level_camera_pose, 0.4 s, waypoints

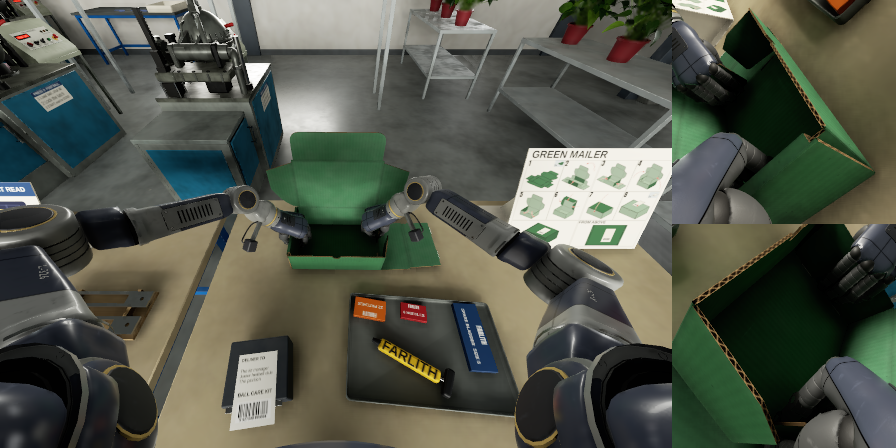R 126 579 439, 14 97 21, -99 14 0, 0, tips 15 36 125, 20 48 125, 4 48 123, -12 50 120, -27 48 108. L -121 578 408, -4 98 17, -100 -4 -4, 16, tips 15 -26 124, 21 -57 125, 4 -57 126, -13 -57 122, -28 -55 109. Base. Head 0 50. Camera 1377, 0 77 64, 100 0 0
R531645360514597521401514500000t500500500i500500500m500500500r500500500l500500500 L470645352496598517400496496016t500500500i500500500m500500500r500500500l500500500 B500500500 E500500

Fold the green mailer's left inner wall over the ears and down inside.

R533648360516597520401516500000t504534484i499482492m500497498r500501500l501500500 L469646352495598517400496496000t503470490i499515494m500507496r501505498l501501500
